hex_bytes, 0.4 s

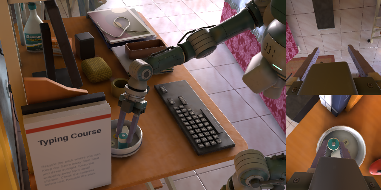R -20 811 824, -19 93 -30, -84 0 54, 33. L 236 749 455, 0 100 0, -34 0 94, 80. Camera 870, 3 61 79, 100 -5 0

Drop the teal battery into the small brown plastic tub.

83180177B800800800FFF800800800800800800000
